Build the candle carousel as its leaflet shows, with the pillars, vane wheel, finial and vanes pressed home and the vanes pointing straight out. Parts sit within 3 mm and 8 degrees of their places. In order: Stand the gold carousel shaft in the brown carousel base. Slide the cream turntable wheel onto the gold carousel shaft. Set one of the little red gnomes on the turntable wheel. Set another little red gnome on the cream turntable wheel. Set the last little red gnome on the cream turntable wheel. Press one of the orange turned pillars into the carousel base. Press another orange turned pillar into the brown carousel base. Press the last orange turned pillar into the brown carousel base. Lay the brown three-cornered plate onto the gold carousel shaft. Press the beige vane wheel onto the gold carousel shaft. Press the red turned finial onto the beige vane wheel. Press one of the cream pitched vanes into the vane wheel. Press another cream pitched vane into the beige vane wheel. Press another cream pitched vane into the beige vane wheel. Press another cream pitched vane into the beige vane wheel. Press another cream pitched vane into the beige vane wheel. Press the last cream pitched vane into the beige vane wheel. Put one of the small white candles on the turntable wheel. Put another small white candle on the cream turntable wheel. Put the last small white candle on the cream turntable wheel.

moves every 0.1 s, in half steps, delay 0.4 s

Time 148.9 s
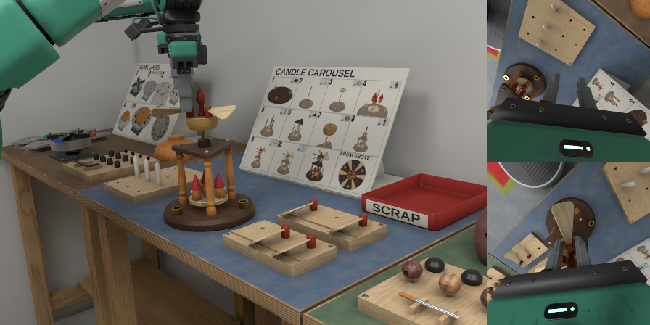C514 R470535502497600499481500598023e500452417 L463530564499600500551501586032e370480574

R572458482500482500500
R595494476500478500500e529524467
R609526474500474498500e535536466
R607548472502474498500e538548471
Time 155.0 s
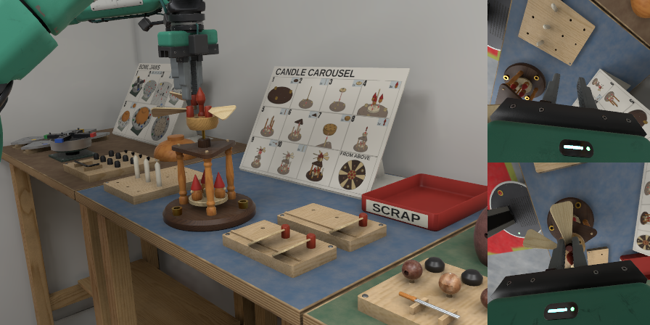C514 R473531509498600502577501563014e492444421 L463530564499600500551501586032e370480574

R499502496
R499504496500502500500
R499506496
R500510498
R500510498
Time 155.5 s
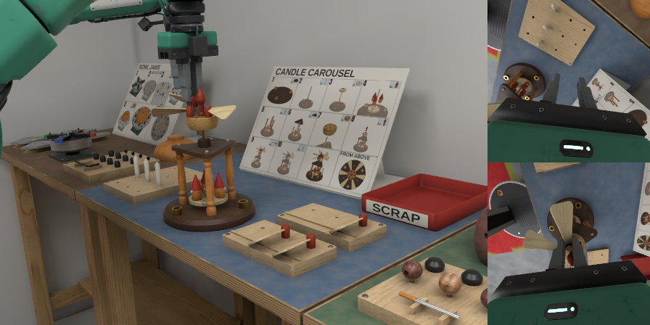C514 R473531509498600502577501564014e492444421 L463530564499600500551501586032e370480574

R499510496
R499510496
R499508496
hold
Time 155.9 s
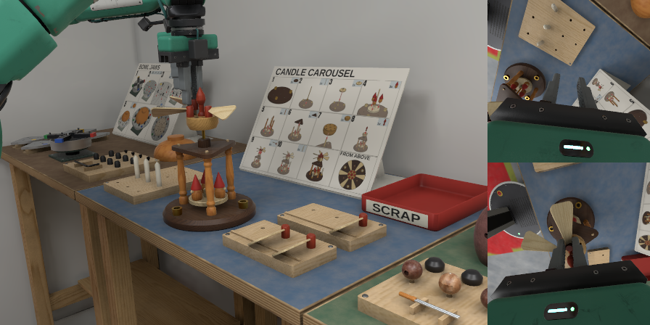C514 R473533509498600502578501563014e492445422 L463530564499600500551500586032e370480574

hold
hold
R500512498
R500518498
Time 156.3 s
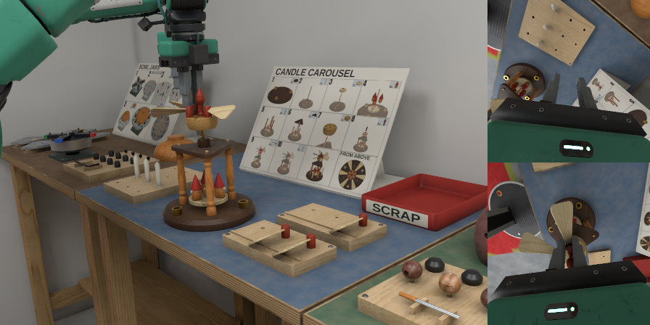C514 R473535509497600502578501563014e492446422 L463530564499600500551500586032e370480574

R501518496
hold
R501506496
R501498494
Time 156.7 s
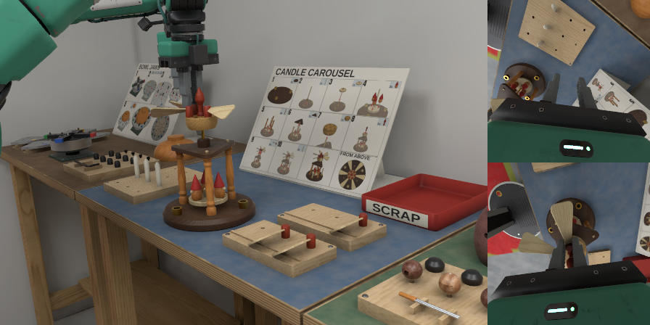C514 R472535509498600502578501563014e492446423 L463530564499600500551500586032e370480574

hold
hold
R497498496
hold
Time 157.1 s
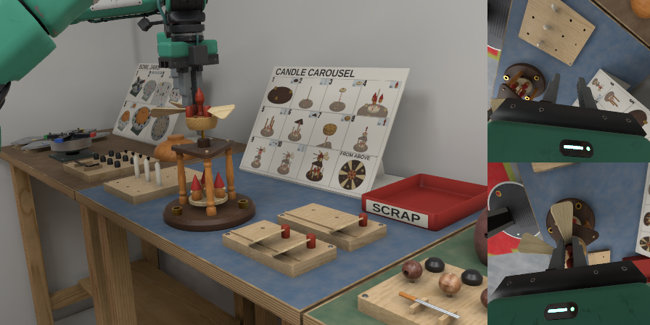C514 R473535509498600502578501563014e492446423 L463530564499600500551501586032e370480574

hold
R499498496500500502510
R499498496500500500508
hold
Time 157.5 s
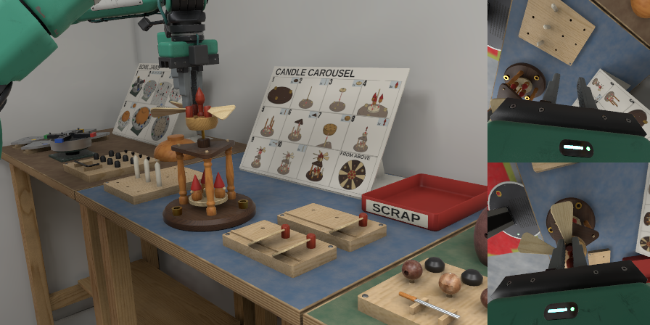C514 R473535509498600502578501563014e492446422 L463530564499600500551500586032e370480574

hold
hold
hold
hold
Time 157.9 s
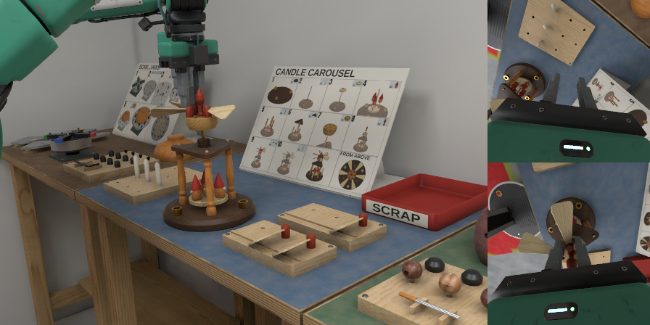C514 R473535509498600502578501563022e492446422 L463530564499600500551500586032e370480574

hold
hold
R501498496
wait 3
R499474496
R499446494
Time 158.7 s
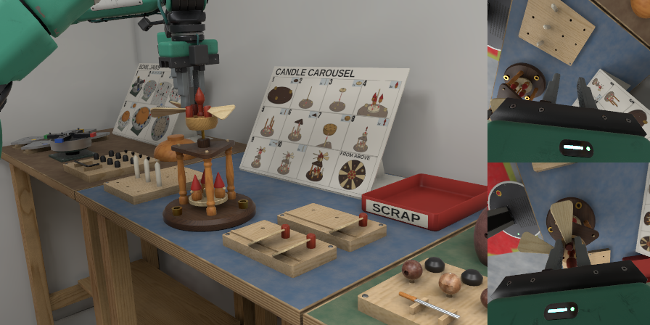C514 R473535509498600502578501563022e492446422 L463530564499600500551501586032e370480574

R500424486500496500500
R499420472500486500500
R504440439500468500500
R511472407500448500500
R525504391500434500500
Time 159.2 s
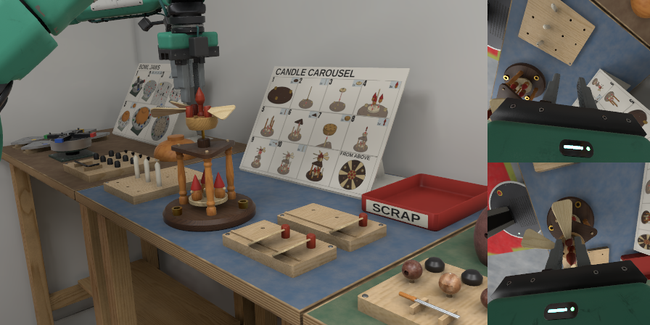C514 R473530509498600502578501563022e492444420 L463530564499600500551501586032e370480574

R536530387500428498500
R548552397500426498500e553550412
R556564408498428498500
R562572421498432498500
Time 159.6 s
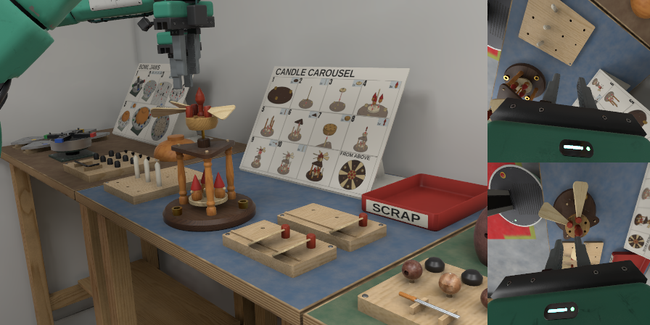C514 R474517497498600502561500580022e495440406 L463530564499600500551501586032e370480574

R566578430500434498500
R568584442500440498500
R569588452500446498500e526564459
R569594462500450498500e521560470
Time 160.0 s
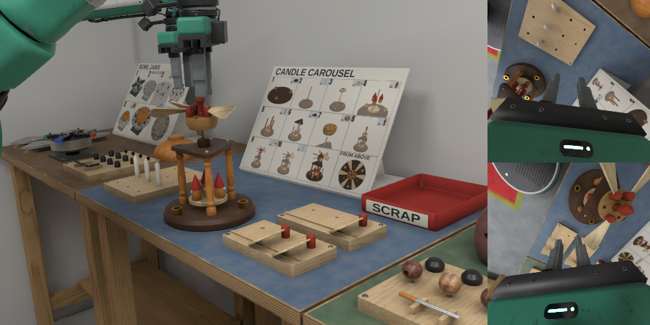C514 R483527474498600501509499600022e506451385 L463530563499600500551500586032e370480574

R564598471500456498500e521562480
R553598479500466498500e518554497
R542594487500474498500e517550503
R527584492502484498500e517562503
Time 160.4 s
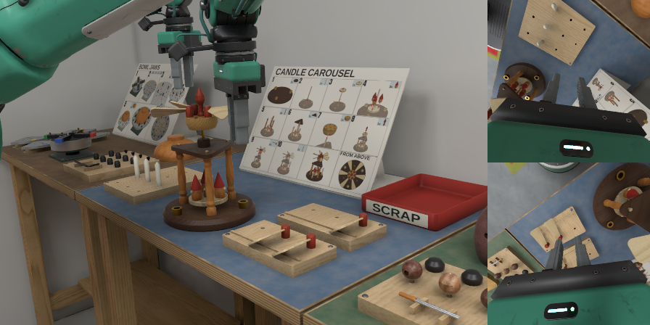C514 R498546460499600500464499593022e513466371 L463530563499600500551500586032e370480574

R512572496502494500500e513558508
R504554499e509536515
R500536500e506524511
R498518498500500498500e504512510
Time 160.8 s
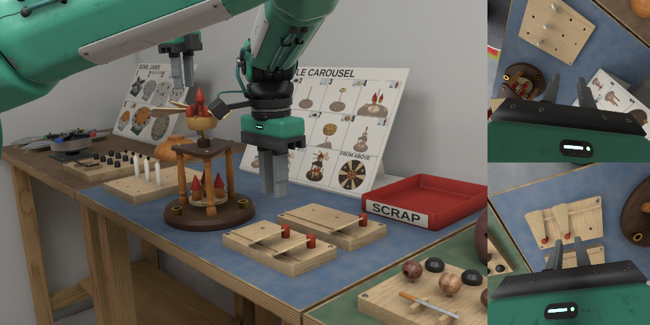C514 R510568455499600500440500580022e517478368 L463530563499600500551500586032e370479574

hold
hold
hold
hold
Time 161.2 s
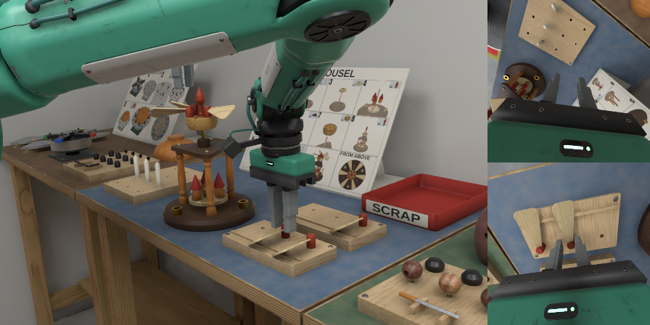C514 R512581455499600500437499578022e519487369 L463530563499600500551500586032e370479574

R496498501
hold
R496498501
hold
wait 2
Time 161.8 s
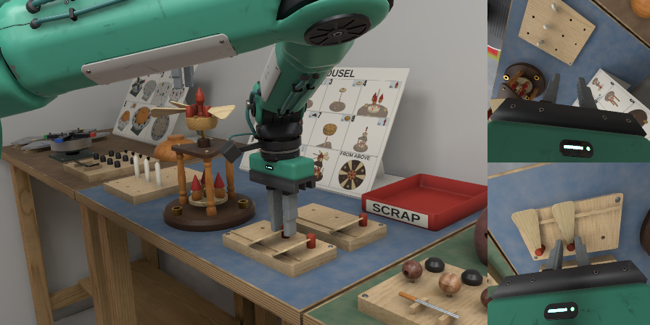C514 R512582455500600500437500578022e519488370 L463530563499600500551500586032e370479574

R498498500500500500478
hold
R498498500
hold
hold
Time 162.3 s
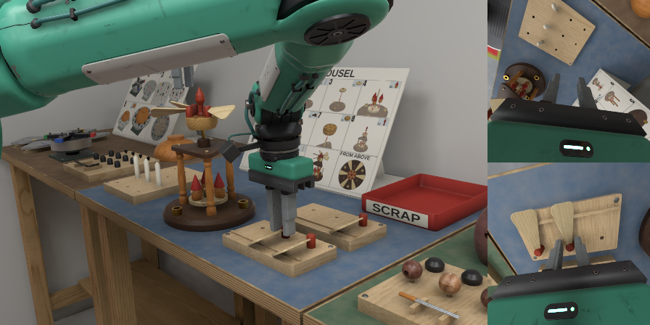C514 R512582455500600500437500578022e519488370 L463530563499600500551500586032e370479574

hold
hold
hold
R498472498
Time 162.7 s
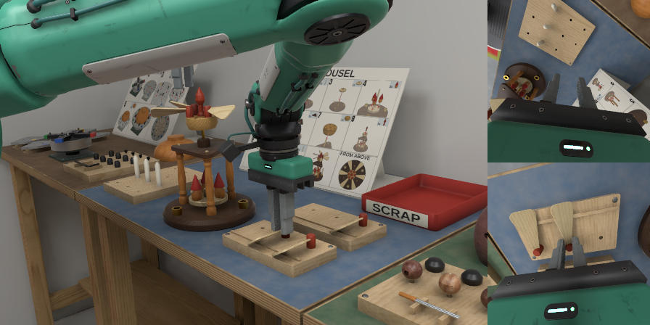C514 R512582455500600500437500578014e519488370 L463530563499600500551500586032e370479574

R494442499
R474418500500494500500
R450406502500490500500
R433400511500486500500e489452508
R426402518498482502500e488446524
R422406529498480502500e488448540
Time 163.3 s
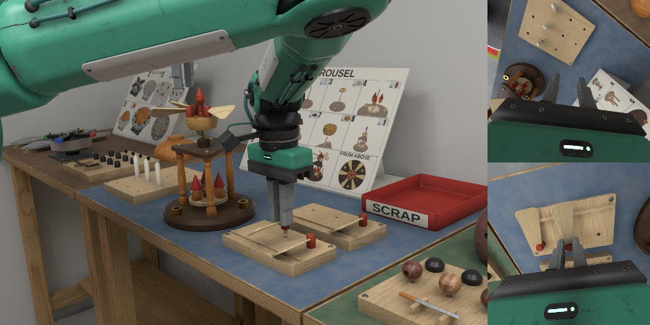C514 R512576455500600500437500578014e518485369 L463530563499600500551501586032e370479574

R423408537498480502500e486450551
R427410546498478500500
R432412558498476500500
R438416569498474502500
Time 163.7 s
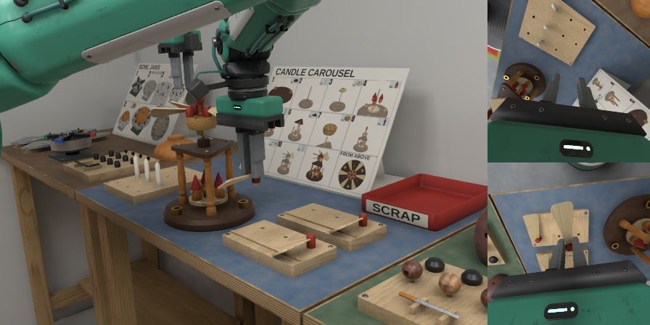C514 R499555458500600500429500571014e516475369 L463530563499600500551500586032e370480574

R446422580500474502500
R460432590500476500500e471466594
R470446592500478500500
R482472578500482500500
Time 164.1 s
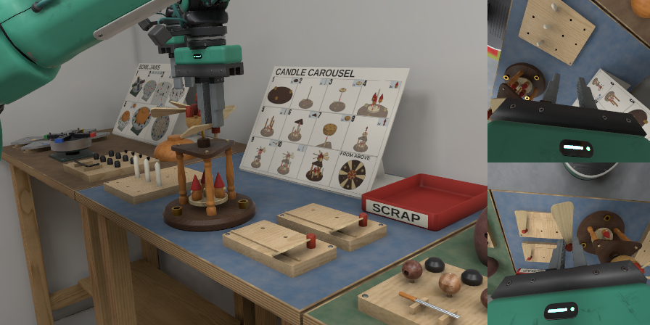C514 R484535469500600499418500558014e512464382 L463530563499600500551500586032e370480574

R493502556500486500500
R501530528
R501550506
R501550496
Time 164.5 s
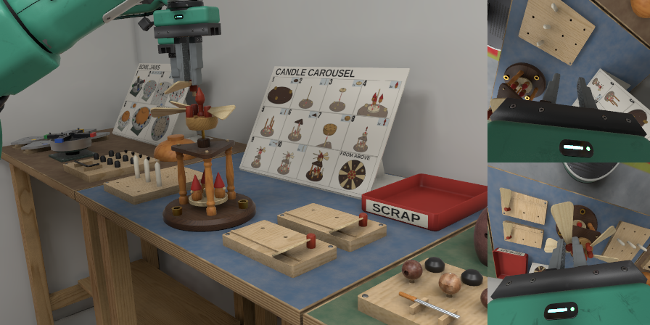C514 R475520489499600498409500541014e507456402 L463530564499600500551500586032e370480574

R499536494
R499518496
R500504498
hold
